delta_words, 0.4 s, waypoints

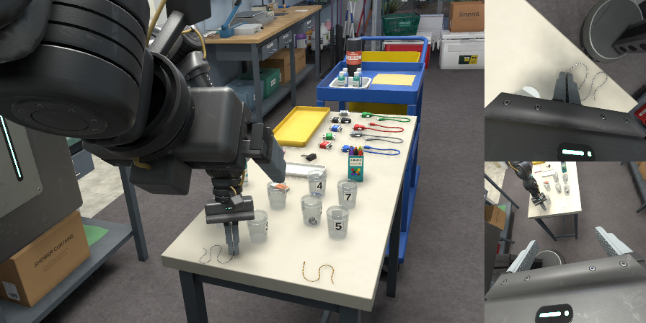R -41 181 386, 24 67 70, 96 -3 -29, 110. L -73 641 905, 1 97 -26, -100 0 -5, 2. Camera 655, -3 42 91, 100 8 0

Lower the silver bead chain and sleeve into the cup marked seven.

R right 1 L right 1 up 17 tipaway 0 close 1
